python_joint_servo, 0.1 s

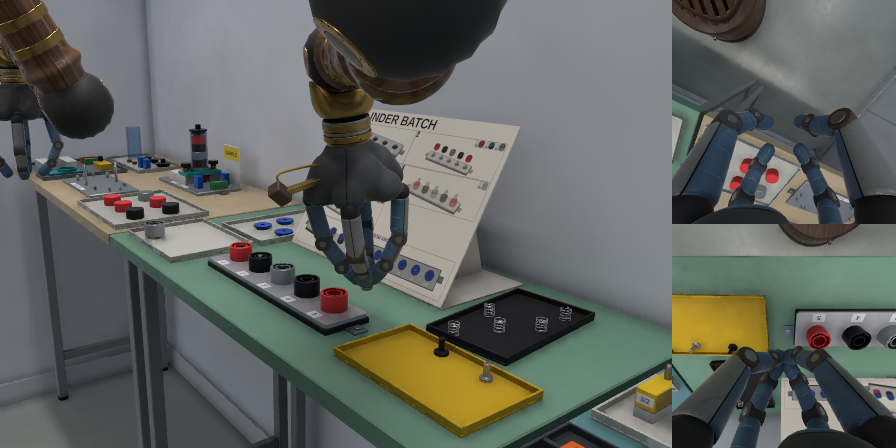R joints 67 56 -117 120 39 -83 19, 525 -206 89, 17 0 -98, 70 70 12, 0, tips 0 -10 178, 10 1 179, -1 10 179, -10 -1 178. L joints -5 29 88 114 -31 -112 -111, 285 659 124, 0 0 -100, -96 26 0, 47, tips 0 33 179, 33 0 179, 0 -34 179, -34 0 179. Torso joints 550. Base. Camera 11 -828 371, 58 77 -26, 80 -60 1
right.servo_j([1.166, 0.976, -2.035, 2.099, 0.678, -1.451, 0.324])
right.gripper.move(0.000)
right.move_thumb(0.000, -0.010, 0.178)
right.move_index(0.010, 0.001, 0.179)
right.move_middle(-0.001, 0.010, 0.179)
right.move_ring(-0.010, -0.001, 0.178)
left.servo_j([-0.089, 0.501, 1.539, 1.992, -0.544, -1.955, -1.934])
left.gripper.move(0.047)
left.move_thumb(0.000, 0.033, 0.179)
left.move_index(0.033, 0.000, 0.179)
left.move_middle(0.000, -0.034, 0.179)
left.move_ring(-0.034, 0.000, 0.179)
torso.move(0.550)
base.move(0.000, 0.000, 0.000)

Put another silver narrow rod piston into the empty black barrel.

right.servo_j([1.079, 0.926, -2.035, 2.111, 0.594, -1.489, 0.416])
right.move_thumb(0.000, 0.020, 0.155)
right.move_index(-0.034, 0.000, 0.141)
right.move_middle(0.000, -0.033, 0.140)
right.move_ring(0.031, 0.000, 0.142)
left.servo_j([-0.089, 0.501, 1.539, 1.991, -0.543, -1.955, -1.934])
left.move_thumb(0.000, 0.033, 0.178)
left.move_middle(0.000, -0.033, 0.179)
